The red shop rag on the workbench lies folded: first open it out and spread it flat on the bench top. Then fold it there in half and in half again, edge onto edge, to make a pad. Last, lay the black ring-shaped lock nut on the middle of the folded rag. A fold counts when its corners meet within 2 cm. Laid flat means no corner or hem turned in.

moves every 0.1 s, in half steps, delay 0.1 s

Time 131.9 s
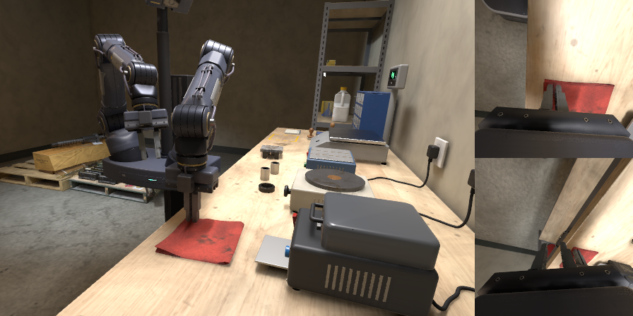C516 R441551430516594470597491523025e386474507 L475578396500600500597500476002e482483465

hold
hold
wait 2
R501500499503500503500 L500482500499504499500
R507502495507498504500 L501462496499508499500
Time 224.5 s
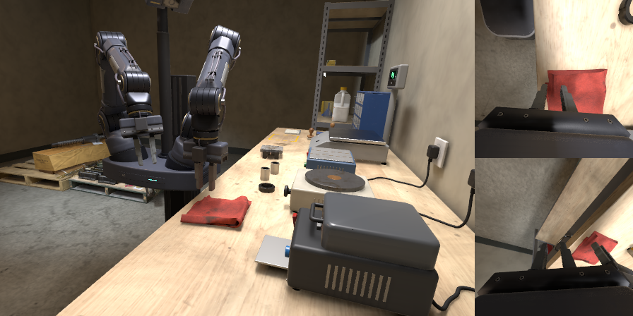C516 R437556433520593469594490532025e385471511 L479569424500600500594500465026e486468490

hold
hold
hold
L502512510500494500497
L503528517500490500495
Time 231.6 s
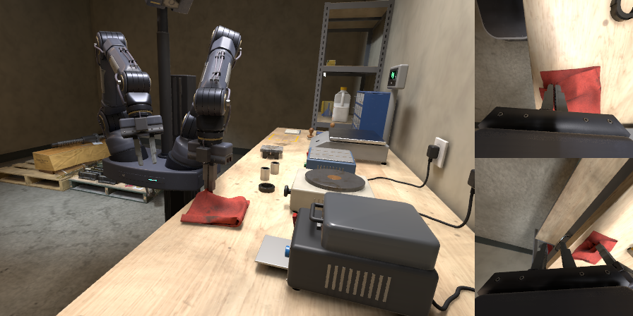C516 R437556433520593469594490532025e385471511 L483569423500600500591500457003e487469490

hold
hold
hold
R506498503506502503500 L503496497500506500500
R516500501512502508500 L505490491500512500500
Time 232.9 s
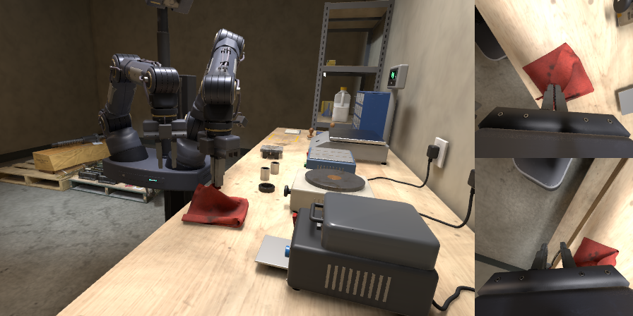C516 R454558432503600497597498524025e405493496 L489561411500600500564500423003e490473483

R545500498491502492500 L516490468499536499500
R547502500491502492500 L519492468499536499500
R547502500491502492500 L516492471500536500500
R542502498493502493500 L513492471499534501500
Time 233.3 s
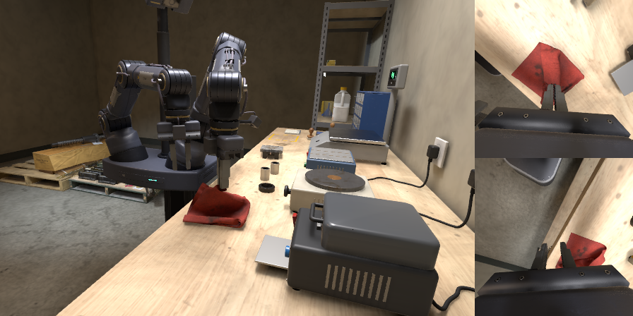C516 R464559431508599491597494523025e410497497 L493560404500600500541500409003e491477478

R531500499494502495500 L510494477499526499500
R520500502496502496500 L508496486499518499500
R510498504
R503498503499500499500 L500496500500502500500
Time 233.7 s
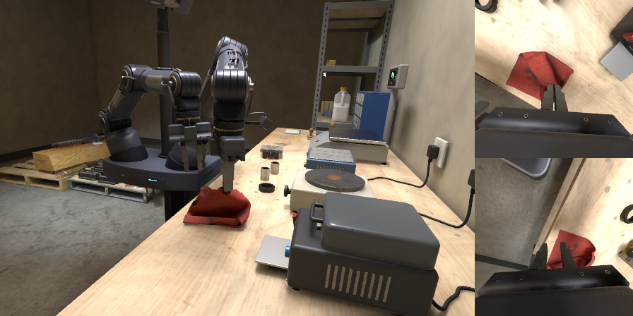C516 R471559431511599487597492522025e412498497 L495559399500600500524500403003e492479475

hold
hold
hold
hold
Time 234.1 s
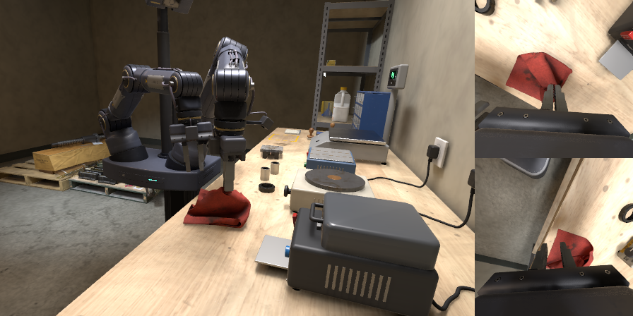C516 R471559431511598487597492522025e412499497 L495559399500600500524500403003e492479475

hold
R501506501497504500500
R507514498493512502500
R513524498490520505500
R517530497487524505500
R521536495485526505500
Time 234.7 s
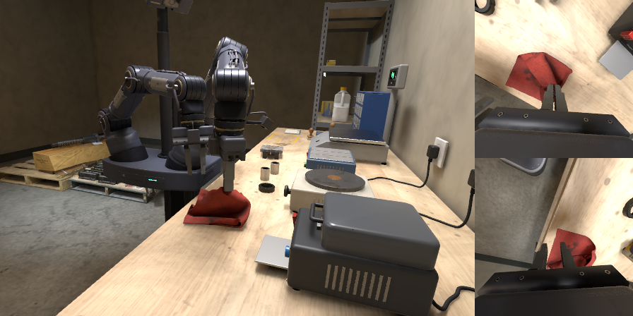C516 R473563430508598481599495512025e416501499 L495559399500600500524500403003e492479475

R521536492485528505500
R520534494486528506500
R517532494487526505500
R513528495490518505500
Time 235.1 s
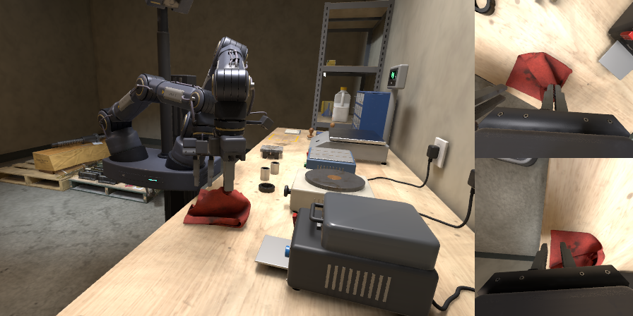C516 R478571428498595470600499492025e424510501 L495559399500600500524500403003e492479475

R507528498493512502500
R503526503496506502500
R499524504
R499514501
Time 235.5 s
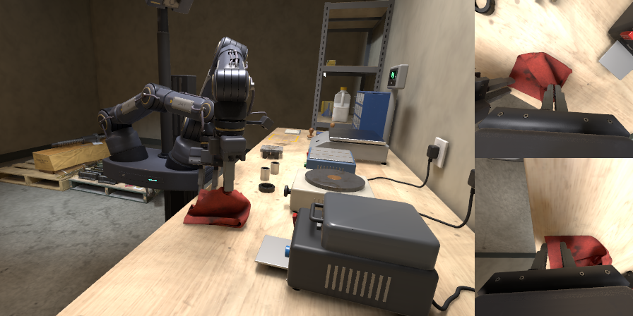C516 R480577427494594466599500484025e427516501 L495559399500600500524500403003e492479475

hold
R497502503500500500490
R497502503500500500490
R497502503500500500490
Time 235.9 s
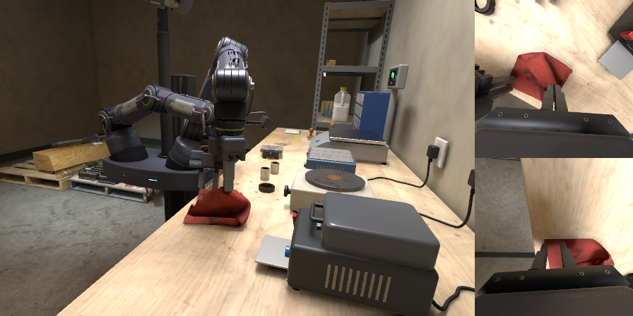C516 R480578427494594466599500484025e427516501 L495559399500600500524500403003e492479475

hold
R497502503501500499492
R497502503501500499492
R497502503500500500492
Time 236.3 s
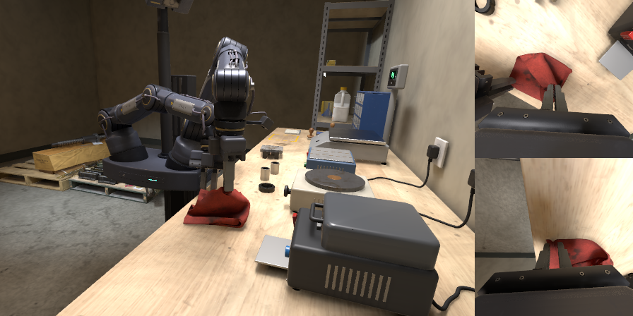C516 R480578427495594466599500484011e427515501 L495559399500600500524500403003e492479475

R497502503500500500495
hold
R496502504501500501495
hold
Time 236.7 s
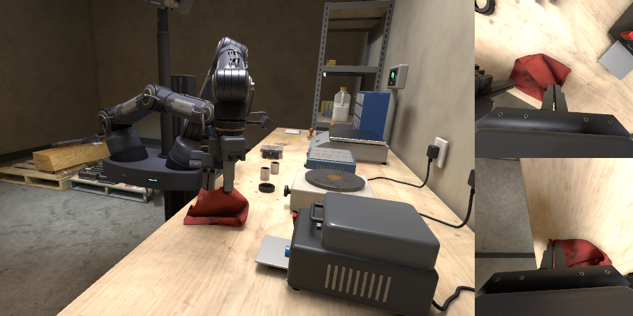C516 R480578427494594466599500484002e427515501 L495559399500600500524500403003e492479475

R497502503500500500500
hold
hold
R497494503 L502488504500494500500
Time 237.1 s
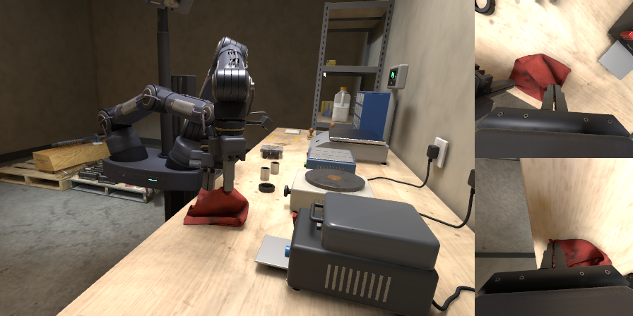C516 R480578427494594466599500484002e427515501 L495559399500600500524500403003e492479475

R497484503 L504476504500486500500
R497468503 L509462505500476500500
R496454504500500497500 L513452507500468500500
R493448505501500496500 L520450508500464500500
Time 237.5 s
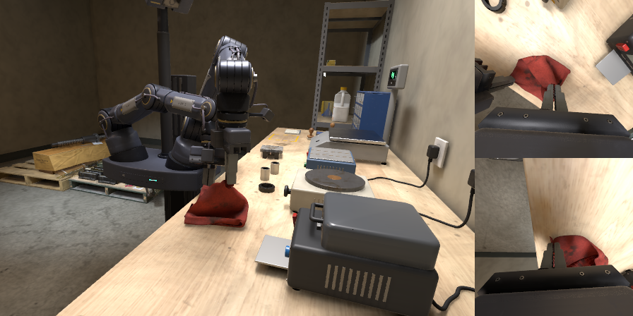C516 R480574427495594466599500484002e426515501 L497553399500600500536500407003e491478476

R490442507503500491500 L524450509500462500500
R488438508504500487500 L530454512500462500500
R486434509505500486500 L534454513500462500500
R485436510505500486500 L536456514500464500500
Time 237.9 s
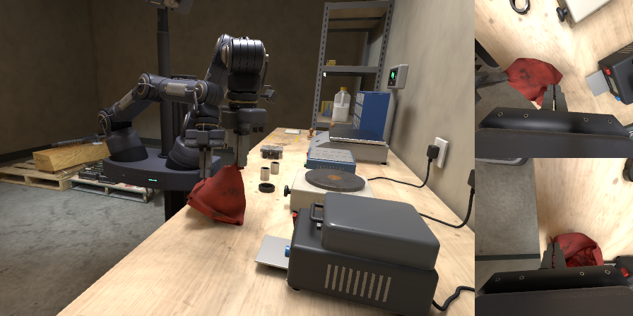C516 R478561428502595468598493484002e422506502 L503543401500600500561500420003e491477478

R485434510505500483500 L536458514500464500500
R485434510505500483500 L533458514500462500500
R483436509504500484500 L533456514499462499500
R486436509502500486500 L533456514499464499500
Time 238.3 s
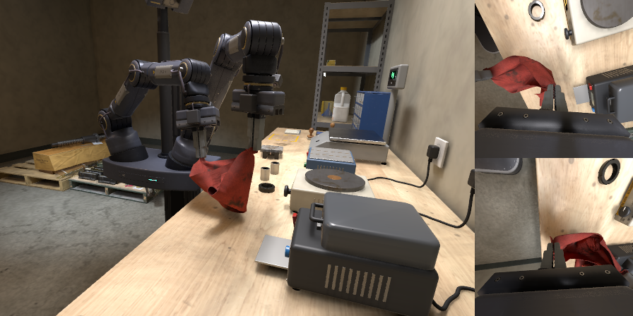C516 R475548429513595472597482483002e415495504 L511534403500600500580500440003e491476480

R489434509502502486500 L532454516499464499500
R488438508501502487500 L527456515499464499500
R489436506500500489500 L525456515499462499500
R492438506498500490500 L519458518497462500500
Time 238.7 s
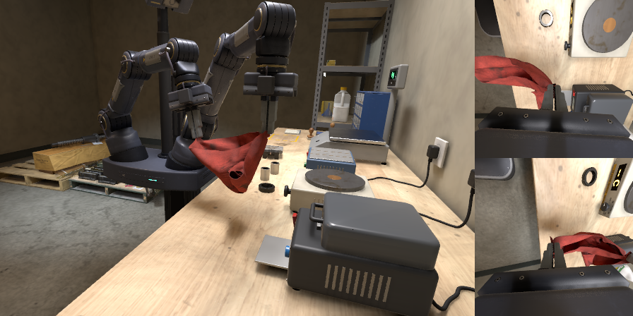C516 R473534430522594472594473482002e408487505 L517525406501600499594499465003e492475481

R493438505495502490500 L516456518496462499500
R493440505494502492500 L513456518496464499500
R495440506493502493500 L513454518496464499500
R495440506493502493500 L513456518496464499500
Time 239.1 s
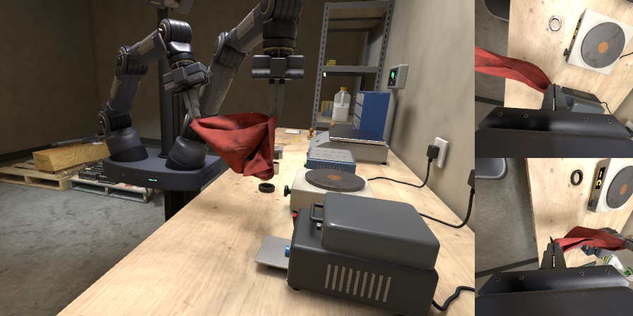C516 R471521431528591469592466482002e405483507 L521516409502600496600498492003e491474482

R493440505493502493500 L512456519496464499500
R493444505493502493500 L511458518496466499500
R494444503493502493500 L511460518496466499500
R496458504 L509468514496474499500
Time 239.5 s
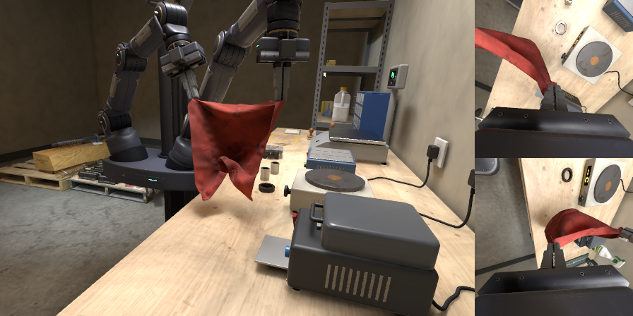C516 R471507431532587464590460483002e402480509 L524506413504600494598497522002e491473484

R497470503497500497500 L506476511497482500500
R497486503 L502488507
L499496504500498500500
hold
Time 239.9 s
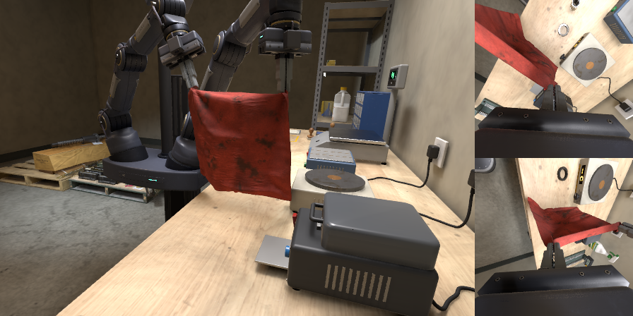C516 R470503431533587463590459483002e403480509 L526503414505600493595498530002e491473484

hold
hold
hold
hold
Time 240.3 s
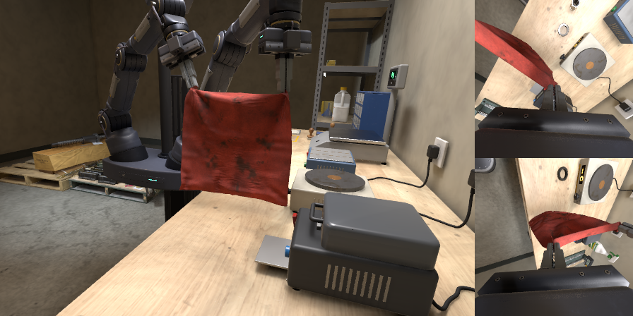C516 R470503431533587463590459483002e403480509 L526503414505600493595498530002e491473484

hold
hold
hold
hold
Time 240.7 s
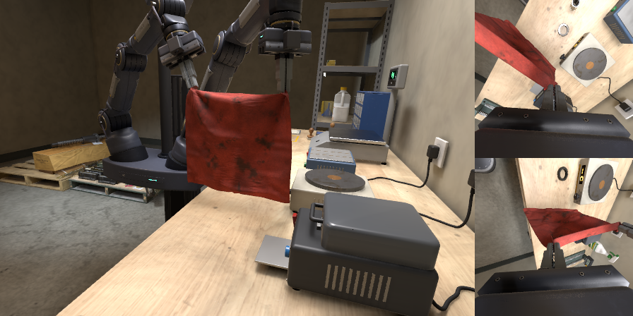C516 R470503431533587463590459483002e403480509 L525503414505600493595498530002e491473484

hold
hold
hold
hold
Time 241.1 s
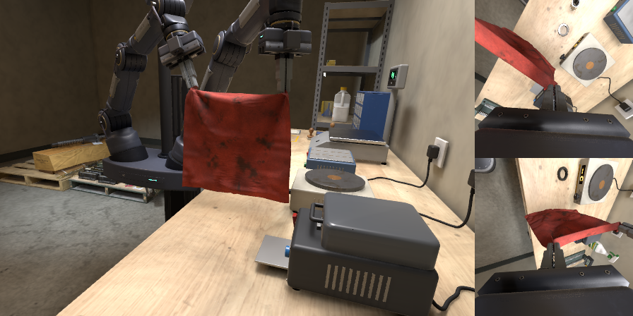C516 R470503431533587463590459483002e403480509 L525503414505600493595498530002e491473484

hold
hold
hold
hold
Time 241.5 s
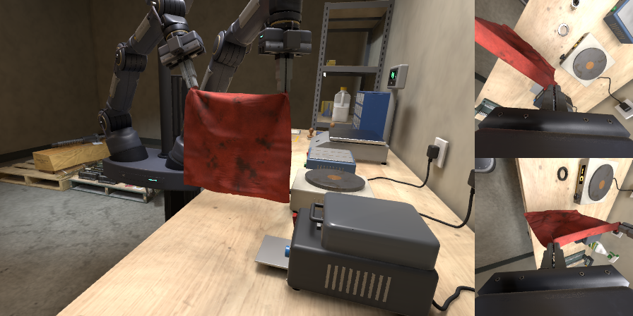C516 R470503431533587463590459483002e403480509 L525503414505600493595498530002e491473484

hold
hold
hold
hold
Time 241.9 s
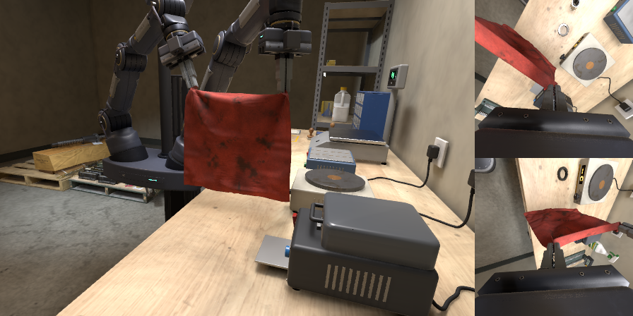C516 R470503431533587463590459483002e403480509 L525503414505600493595498530002e491473484

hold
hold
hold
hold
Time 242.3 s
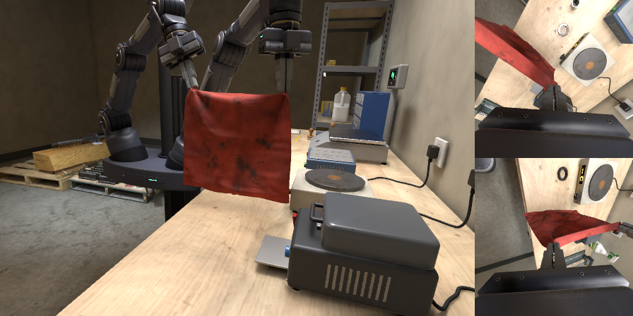C516 R470503431533587463590459483002e403480509 L525503414505600493595498530002e491473484

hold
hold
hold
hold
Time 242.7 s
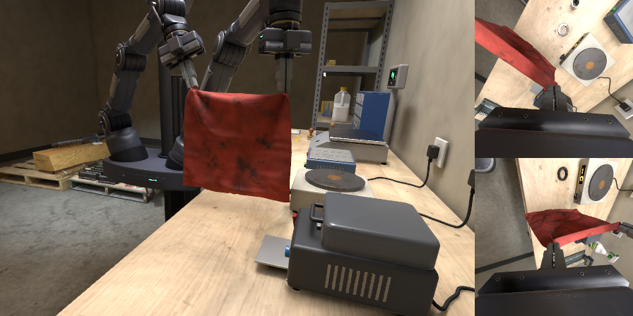C516 R470503431533587463590459483002e403480509 L525503414505600493595498530002e491473484

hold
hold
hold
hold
R502508515504500501500 L503506517
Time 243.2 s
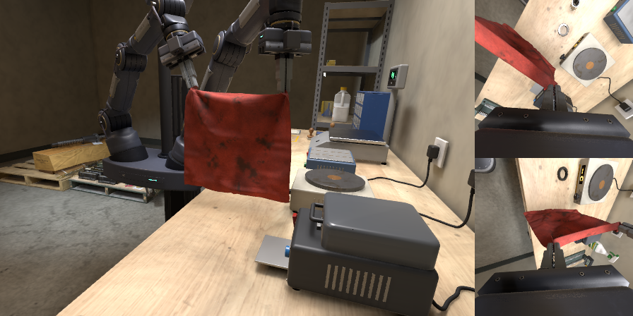C516 R470503431533587463590459483002e403480509 L525503414505600493595498530002e491473484

R507516528509500505500 L507516528
R508524535509500505500 L507522534501498501500
R505528530509500505500 L505528527507498504500
R497528509 L500528508510500507500
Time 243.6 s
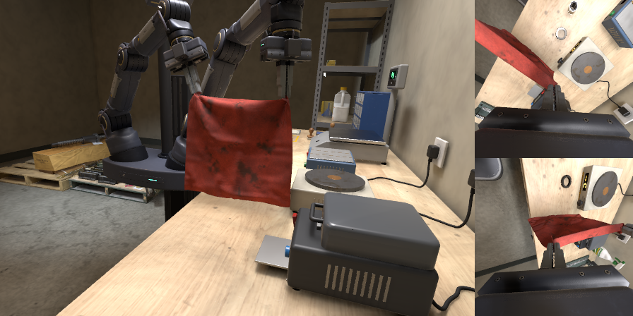C516 R472508437530590468591463481002e404480510 L527508420503600495595498530002e491470490

R494532486 L492530488510500507500
R486532462499500501500 L486532465506500503500
R481536447497500503500 L480536446
R477546440496502502500 L478544439
